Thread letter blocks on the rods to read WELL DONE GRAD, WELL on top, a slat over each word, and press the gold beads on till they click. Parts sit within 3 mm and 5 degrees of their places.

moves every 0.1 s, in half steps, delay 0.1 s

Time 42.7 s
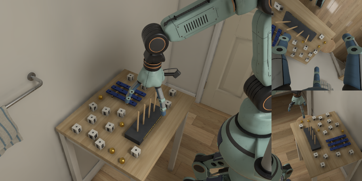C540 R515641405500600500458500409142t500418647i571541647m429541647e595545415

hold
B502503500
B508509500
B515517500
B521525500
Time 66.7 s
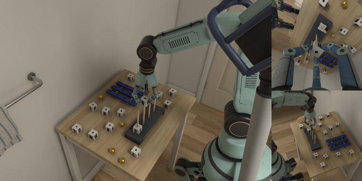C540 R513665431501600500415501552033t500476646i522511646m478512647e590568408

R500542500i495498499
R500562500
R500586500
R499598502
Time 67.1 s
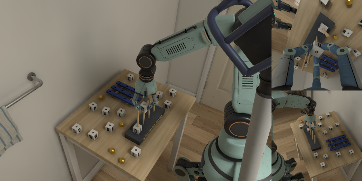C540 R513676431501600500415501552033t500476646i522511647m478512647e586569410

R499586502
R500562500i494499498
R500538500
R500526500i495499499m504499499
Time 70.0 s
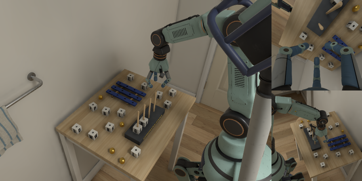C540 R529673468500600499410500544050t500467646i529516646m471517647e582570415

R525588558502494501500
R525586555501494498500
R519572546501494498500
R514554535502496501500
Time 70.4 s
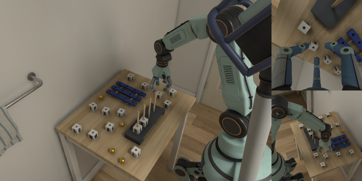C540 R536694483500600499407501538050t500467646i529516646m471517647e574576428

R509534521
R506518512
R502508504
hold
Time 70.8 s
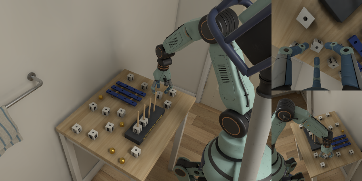C540 R538702488500600500407500536050t500467646i529516646m471517647e571579434

hold
hold
R500512497
R500522497t500504500i496498500m504498500
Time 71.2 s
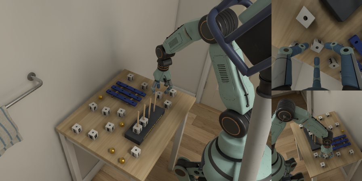C540 R538702488500600500407500536050t500467646i529516646m471517647e571579434

R500524497t500503499i496498499m504497498
R500520497t500503500i497498500m503498500
R500510500t500502499i497498499m504498499
Rt500501501i499500501m500500501
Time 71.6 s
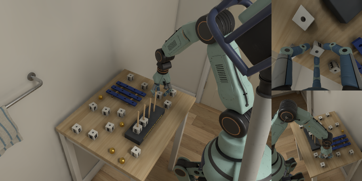C540 R538707487500600500407500536042t500471646i525515646m475514646e570581436

Rt500502500i497498499m503498499
R500500500t500503501i498499501m503498501
Rt500504500i497498500m504498500
Rt500504500i501501500m499501500
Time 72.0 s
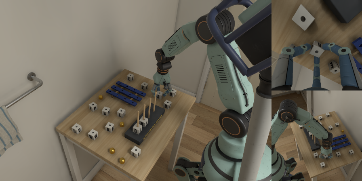C540 R538707488500600500407500536038t500473646i523513646m477513646e569581437

Rt500501500i499500500m502499500
Rt500502499i495498498m505497498
hold
Rt500502499m505498498
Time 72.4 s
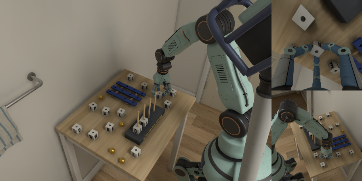C540 R538707488500600500407500536034t500476646i523513646m478512646e569581437

hold
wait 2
R500488500
R500470500
R500444497500502500500
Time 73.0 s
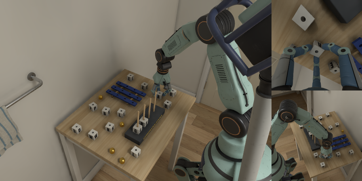C540 R538706488500600500407500536034t500476646i523513646m478511646e570581436

R498422496500504500500
R497404490500506500500
R496392485500508500500
R490392473498508499500
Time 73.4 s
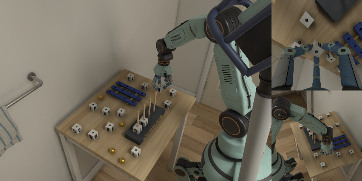C540 R538694487500600500408500538034t500476646i523513646m478511646e576575428

R484396461498508499500
R478412442500508500500
R472430426500508500500
R465452408498510499500
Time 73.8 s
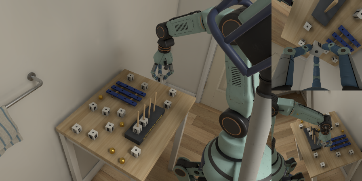C540 R534669478500600501410499545034t500476646i523513646m478511646e583570415

R462474403498508499500
R458488398497508500500
R461498400497508500500
R468504415497506500500
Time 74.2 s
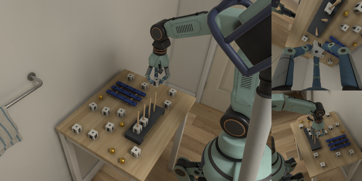C540 R527661458500600501414500550034t500476646i523513646m478511646e591568407

R475508435499506502500
R483510458
R489508477
hold
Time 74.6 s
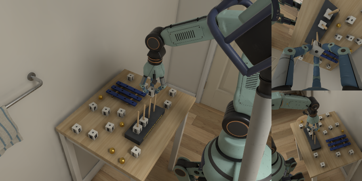C540 R521662443500600501416500554034t500476646i523513646m478511646e593567406

R500502497
Rm505499499
R500500500
hold
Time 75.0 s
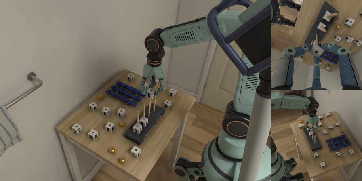C540 R521663442500600500416500554034t500476646i523513646m478512646e593567407

R500508500498498499500
R500516500
R500522500498498499500
R500526500
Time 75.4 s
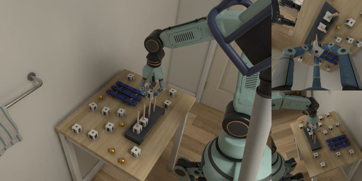C540 R521665442500600500415500553034t500476646i523513646m478512647e592567407

R500542500
R500562500
R500586500
R500600500
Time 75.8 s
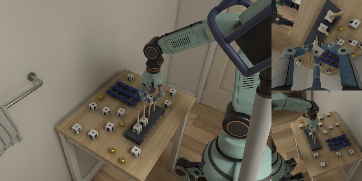C540 R521674442501600499415501553034t500476646i523513646m478512647e588568409

R500586500i495499499
R500560500
R500538500
R500526500i496499499m504499499
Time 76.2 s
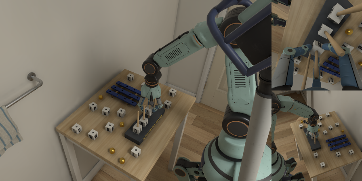C540 R521692442501600499415501553034t500476646i523513646m478512647e579571414

R500516500t500501500i499500500m501500500
R500508500t500499500i501501500m499501500
Rt500497500i503502500m497502500
Rt500497500
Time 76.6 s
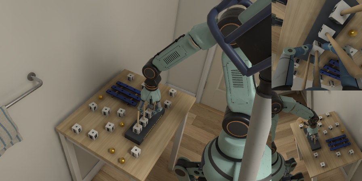C540 R521696442501600499415501553035t500476646i524513647m478512647e576572415

hold
Rt500498500i499500500
R500498500t500498500i499500500
R500488500
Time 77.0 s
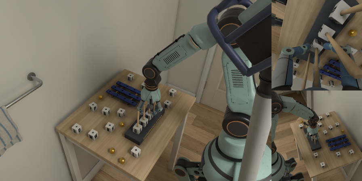C540 R521696442501600499415501553040t500473646i526515646m475514647e576572415

R500474500t500495501i503502500m496503500
R500452500
R500430500i503502500
R501414498t500498500
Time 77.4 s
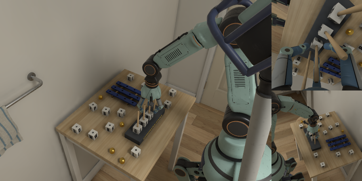C540 R521690442500600499415501553046t500469647i527516646m473516647e580571413

R502408501
R506422505
R515440513
R534456535501502498500
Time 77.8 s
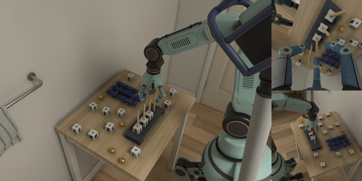C540 R521672442500600499415500553050t500467647i528516646m471517647e590568408

R553470556
R568488566500502500500
R571504569500502500500
R565534564501502498500
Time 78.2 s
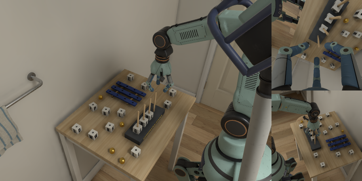C540 R532665453500600499416500554050t500467647i528517646m471517647e594567404

R553564556501504498500
R540588544
R528598530503502500500
R520602520503502500500
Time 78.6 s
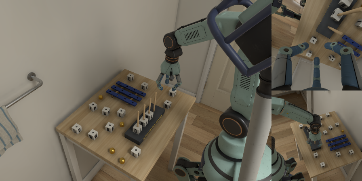C540 R543677465500600499417501556050t500467647i528517646m471517647e590568408

R515598516
R512580511502502501500
R508560506
R505536504500502500500
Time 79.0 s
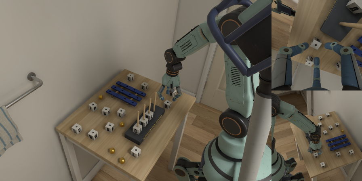C540 R547697468500600500418500557050t500467647i528517646m471517647e581571419

R502522504
R500510503
hold
hold
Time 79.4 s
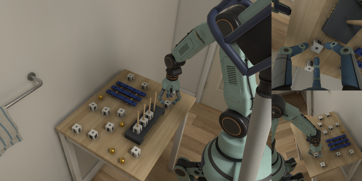C540 R548702469500600499418500557050t500467647i528517646m471517647e578573422

R500510500
R500520500t500505500i496498500m504498500
R500522500t500504499i496497499m505497499
R500516500t500504500i497498500m504498500
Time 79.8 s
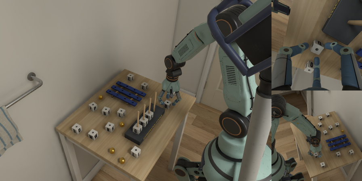C540 R548705469500600499418500557049t500468647i528516646m472516647e577574424

R501510498t500503499i497498499m504498499
Rt500499500i501500500m501500500
Rt500500501i500500501
Rt500503501i497498501m504498501
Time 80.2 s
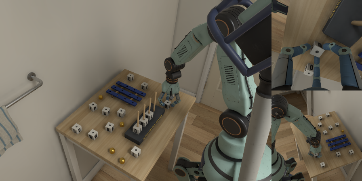C540 R548707469500600500418500557040t500472646i524514646m476514646e576574425

Rm504498500
Rt500506500i495497500m504497500
Rt500502499i497499499m503498499
Rt500502499i495498498m505498498
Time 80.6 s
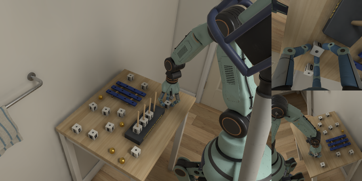C540 R548707469500600500418500557036t500475647i523513647m478513647e576574425

hold
hold
hold
R500490500
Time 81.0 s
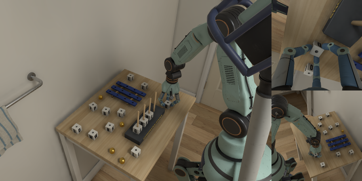C540 R548707469500600500418500557033t500476646i523512647m478512647e576574425

R500476500
R500454500
R500434500
R497416498m504499498
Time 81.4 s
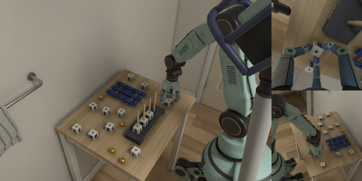C540 R548702469500600500418500557033t500476646i523512647m478512647e579573422

R492404494500498500500
R487400488
R482402484500498500500
R470408476500496500500
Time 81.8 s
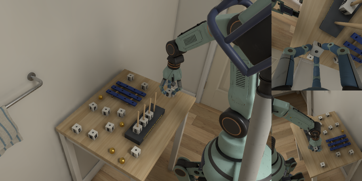C540 R547685468500600500418500557033t500476646i523512647m478512646e588568410

R459418468i495500498
R446438459498498499500
R441460452498498499500
R444482457i496499499
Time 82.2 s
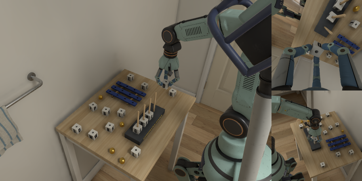C540 R538664461500600500416500555033t500476646i522512646m478512646e594567404

R457498467
R472504480m504499499
R484504488
Rt500502499
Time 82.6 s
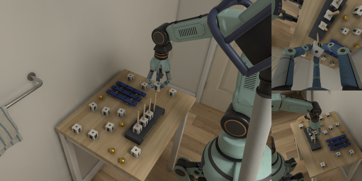C540 R528663454501600500416500554034t500476646i523512646m478512646e593567406

R498502499
hold
hold
R501508498499500502500t500501500
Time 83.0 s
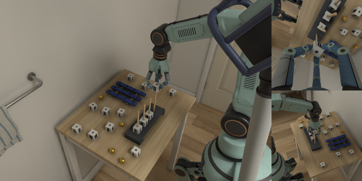C540 R527663453500600500416500554033t500477646i523512646m478512646e593567406

R501516498
R501520498
R500526500
R500544500t500501499
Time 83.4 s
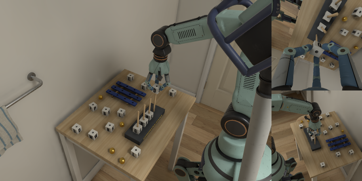C540 R528666453500600499416500554033t500477646i523512646m478512646e592567406

R500564500
R500586500
R500598500
R500584500
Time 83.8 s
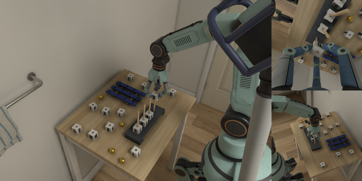C540 R528679452500600499416500554033t500477646i523512646m478512646e587569410

R500562500
R500540500
R500526500i497499499
R500514500t500501500i499500500m501500500
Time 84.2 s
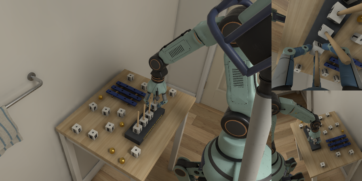C540 R528694453500600499416500554033t500477646i523512646m478512646e579571416

R500506500t500499500i501501500m499501500
R500502500t500497500i503502500m497502500
Rm498501500
hold
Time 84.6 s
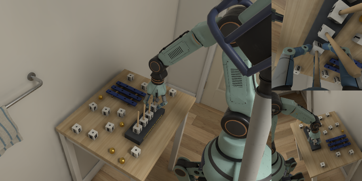C540 R528696453500600499416500554036t500476646i524513647m477513646e578572416

Rt500498500m499501500
R500498500t500495501i502502500m497503500
R500488500t500495501
R500472500
R501444498t500498500
